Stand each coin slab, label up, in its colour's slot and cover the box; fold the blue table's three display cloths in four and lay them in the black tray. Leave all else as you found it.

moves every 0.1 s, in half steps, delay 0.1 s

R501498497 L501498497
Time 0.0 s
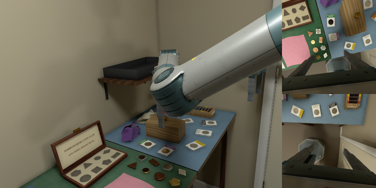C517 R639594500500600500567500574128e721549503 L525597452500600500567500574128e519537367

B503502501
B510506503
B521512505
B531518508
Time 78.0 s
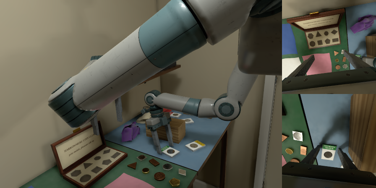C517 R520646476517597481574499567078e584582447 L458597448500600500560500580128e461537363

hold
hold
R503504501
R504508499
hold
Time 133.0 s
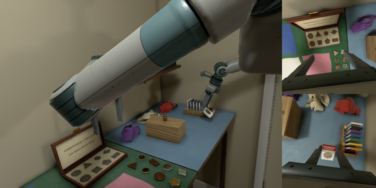C517 R588623548468592523558499581059e685534509 L459597448500600500560500580128e461537363

R522474519524500536500
R528476523524500536500
R533476530524500536500
R537476535526500535500
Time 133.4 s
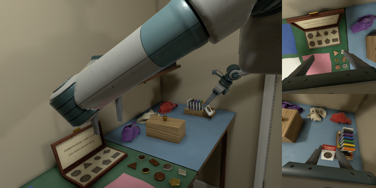C517 R592620552450579535558500582059e696531499 L459597448500600500560500580128e461537363

R538476539526500535500
R540478542526502535500
R541480544524502536500
R541482546524500536500
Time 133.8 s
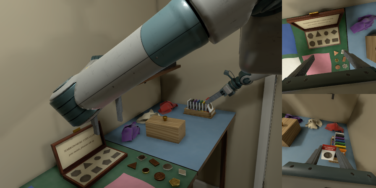C517 R599616559436561546558500582059e703532487 L459597448500600500560500580128e461537363

R539482547526500535500
R536486544526500535500
R530490540524502534500
R519506531518502523500
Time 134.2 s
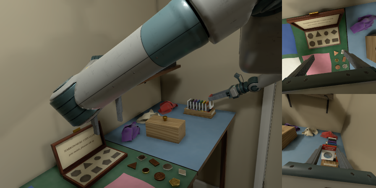C517 R606614568425539553558499582059e704536482 L459597448500600500560500580128e461537363

R507522523
R497530514504500505500
R493526509
R495514504
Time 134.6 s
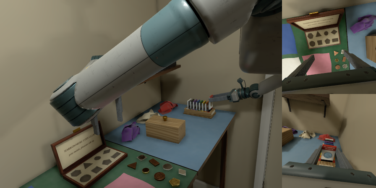C517 R607618572422530556558499581059e699543482 L459597448500600500560500580128e461537363

R497506499
hold
hold
hold
R501500497
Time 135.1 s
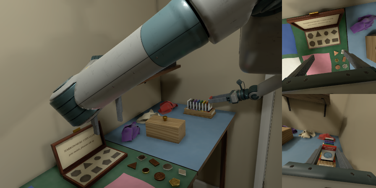C517 R606620572422530556558499581059e697544483 L459597448500600500560500580128e461537363

R501502497
R501506497
R499508498
R499510498
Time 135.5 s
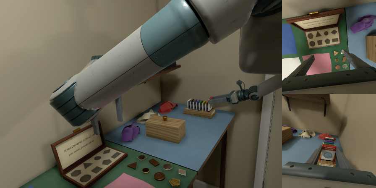C517 R607621572422530556558499581059e697544483 L459597448500600500560500580128e461537363

R499512498
R501510497
R501508497
hold
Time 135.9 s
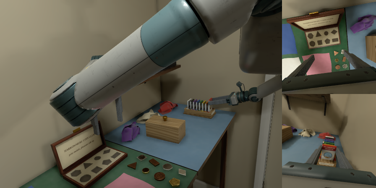C517 R606623572422530556558499581059e696546483 L459597448500600500560500580128e461537363

hold
hold
R499500498
R499504498
R499510498
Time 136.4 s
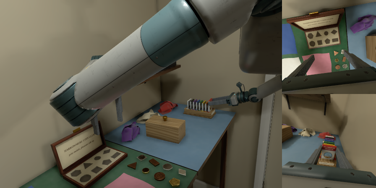C517 R606624572422530556558499581059e695546483 L459597448500600500560500580128e461537363

R501514497
R501516497
R501518497
R501516497
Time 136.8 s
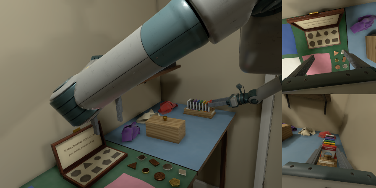C517 R606627572422530556558499581059e694548483 L459597448500600500560500580128e461537363

R499510498
R499504498
hold
R501498497
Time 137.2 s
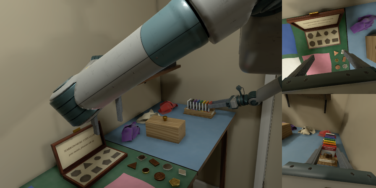C517 R606629572422530556558499581059e692549484 L459597448500600500560500580128e461537363

hold
hold
R501498497500500500517
hold
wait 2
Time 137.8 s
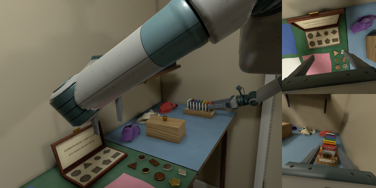C517 R607629572422530556558499581076e692549484 L459597448500600500560500580128e461537363

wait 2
R502482495
R503466492500500500504
R503446486
R494434474499500496513
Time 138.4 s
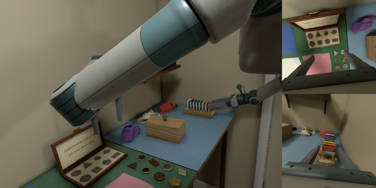C517 R607626572422530556558499581080e694548483 L459597448500600500560500580128e461537363

R471438453493500488500
R444452434487498477511
R422466419480496471500
R413474413480496469512
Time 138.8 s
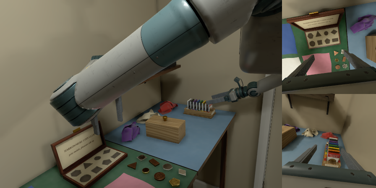C517 R601617564425540554558499582104e701542479 L459597448500600500560500580128e461537363

R411478412480496469500
R411480412479498467512
R409482413479496467500
R407488414479496467500
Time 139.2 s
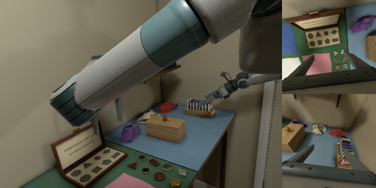C517 R585613550434559546556498583128e700544478 L459597448500600500560500580128e461537363

R404492417480496469500
R401494420480498471500
R400498423482498470500
R398500426482496470500
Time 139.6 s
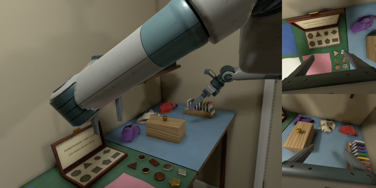C517 R568612537445575537555499583128e688553484 L459597448500600500560500580128e461537363

R397502428480496471500
R397504428481496473500
R397506428481498473500
R396506431483498472500
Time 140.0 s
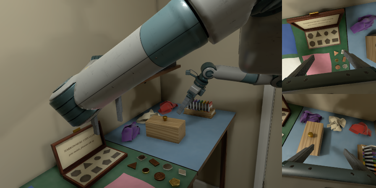C517 R550613525458586528554499584128e665565491 L459597448500600500560500580128e461537363

R398508434483498472500
R403512443484496476500
R417524461489498483500
R434532478
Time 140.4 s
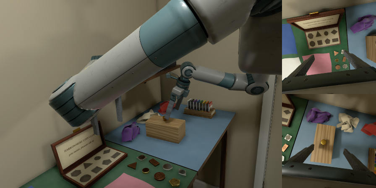C517 R532616515472594519552499585128e637573494 L459597448500600500560500580128e461537363

R452534493
R468528500
R484516502
R494506500
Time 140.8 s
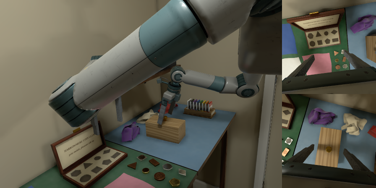C517 R524621514474595517552499585128e625575492 L459597448500600500560500580128e461537363

hold
hold
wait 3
R503500501
hold
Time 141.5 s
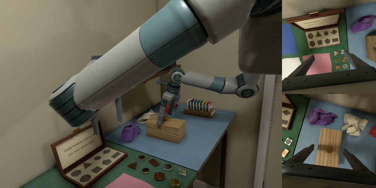C517 R523622514474595517552499585128e624575492 L459597448500600500560500580128e461537363

hold
hold
R501504497
R501514497
R501526497
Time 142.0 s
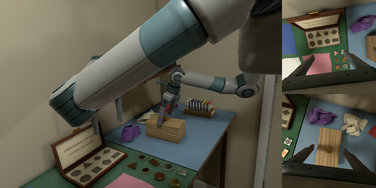C517 R524622514474595517552499585128e624575492 L459597448500600500560500580128e461537363

R502534499
R502540499
R502540499
R502534499
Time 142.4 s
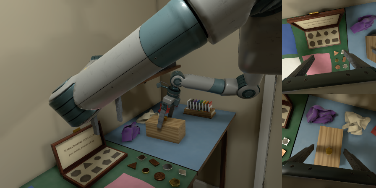C517 R523628514474595517552499585128e625576491 L459597448500600500560500580128e461537363

R501524497
R499514498
hold
hold
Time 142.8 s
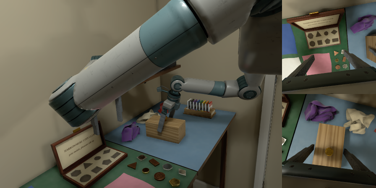C517 R524633514474595517552499585128e625576489 L459597448500600500560500580128e461537363

hold
R501498497500500500460
R501498497500500500460
R502498499500500500460
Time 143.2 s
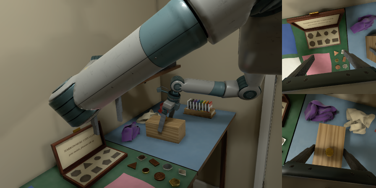C517 R523633514474595517552499585104e625576489 L459597448500600500560500580128e461537363

R502498499500500500490
R502498499500500500490
R502498499500500500490
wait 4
R504484499
R506468500
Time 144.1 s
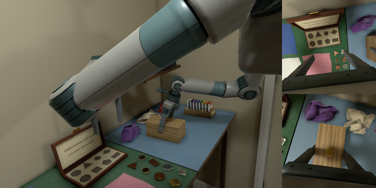C517 R524633514474595517552499585104e625576489 L459597448500600500560500580128e461537363

R512444504
R521430511
R540426532
R559432552501502502500
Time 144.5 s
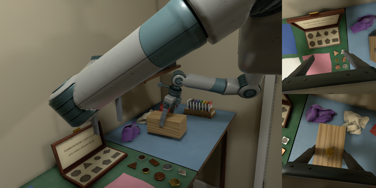C517 R526625516474595517552499585104e626575492 L459597448500600500560500580128e461537363

R572440569
R577448578500502500500
R580454579500502500500
R578456581500504500500
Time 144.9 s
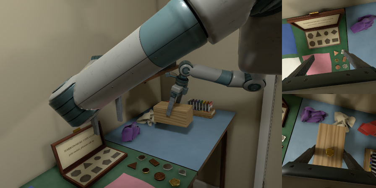C517 R538615527473595517553500585104e636570499 L459597448500600500560500580128e461537363

R578460581
R579464583502504499500
R578470579
R575476578
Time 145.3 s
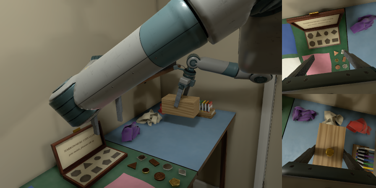C517 R551609541474595517555500584104e648562505 L459597448500600500560500580128e461537363

R572480575502502499500
R570484576e545464517
R569488574502504499500
R569490574
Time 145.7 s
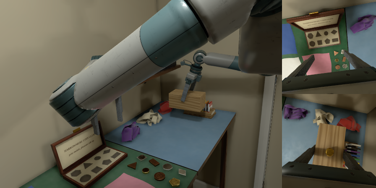C517 R564607555474595518555500583104e659554509 L459597448500600500560500580128e461537363

R569492574
R569494574502502499500
R569494574
R570494576502504499500
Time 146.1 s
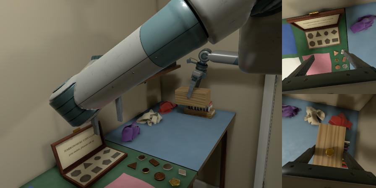C517 R576606568474595518556499583104e666548511 L459597448500600500560500580128e461537363

R569494574
R566498571
R551510555
R534526534
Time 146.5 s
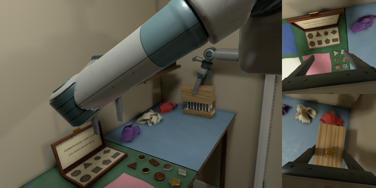C517 R587606581475595519557499582104e670542513 L459597448500600500560500580128e461537363

R517538515
R508544503
R502546499
R501544497
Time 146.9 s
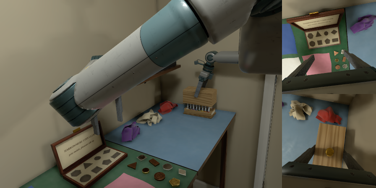C517 R591614584475595519558499582104e670543513 L459597448500600500560500580128e461537363

R501538497
R500528496
R501514497
hold
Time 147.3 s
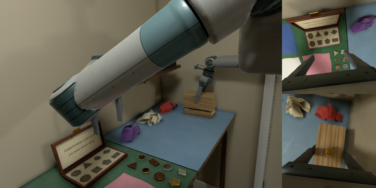C517 R591621584475595519558499582104e668546511 L459597448500600500560500580128e461537363

hold
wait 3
R500494494
hold
hold
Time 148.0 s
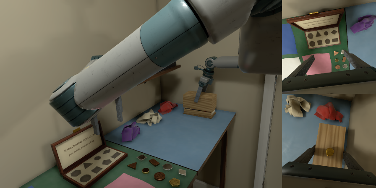C517 R591621584475595519558499582104e668547511 L459597448500600500560500580128e461537363

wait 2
R501498497
R499500498497500499500
R499504498
R499506498497500499500
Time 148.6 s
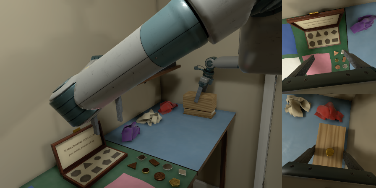C517 R591621584475595519558499582104e668547511 L459597448500600500560500580128e461537363

R501508497
R501508497
R500508496
R500508496
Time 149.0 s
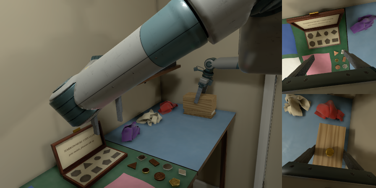C517 R590624584476595518558500582104e666548511 L459597448500600500560500580128e461537363

R501506497
R501504497
hold
hold
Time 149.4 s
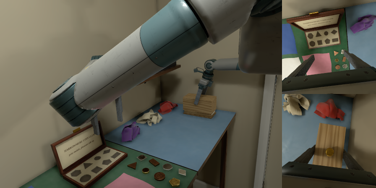C517 R590626584476595518558500582104e666548511 L459597448500600500560500580128e461537363

hold
R501498497
R501502497
R501508497
R501512497
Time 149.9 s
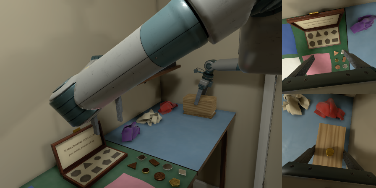C517 R590626584476595518558500582104e665549511 L459597448500600500560500580128e461537363

R501516497
R501516497
R500512496
R500508496
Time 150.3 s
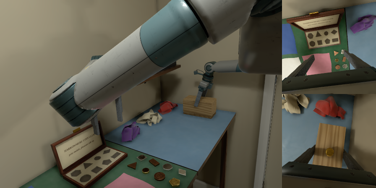C517 R590630584476595518558500582104e664550510 L459597448500600500560500580128e461537363

hold
hold
hold
R501498497
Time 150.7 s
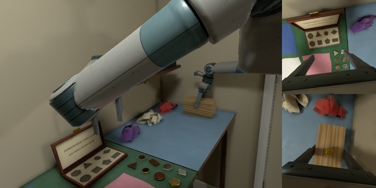C517 R590631584475595518558499582104e664551510 L459597448500600500560500580128e461537363

hold
R501500497
R501502497
R501504497
R501504497
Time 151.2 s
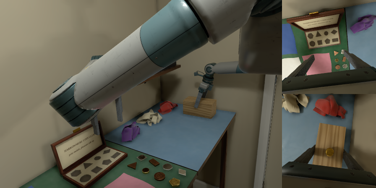C517 R590631584475595518558499582104e664551510 L459597448500600500560500580128e461537363

R501506497
hold
hold
R501502497499502498525
R501498497
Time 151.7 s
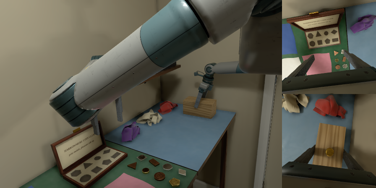C517 R590631584475595518558499582104e664551510 L459597448500600500560500580128e461537363

hold
hold
R500492496
hold
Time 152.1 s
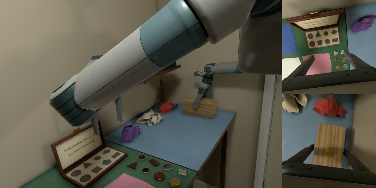C517 R590632584476595518558499581128e664551510 L459597448500600500560500580128e461537363

R501496497
hold
hold
hold
R502480495
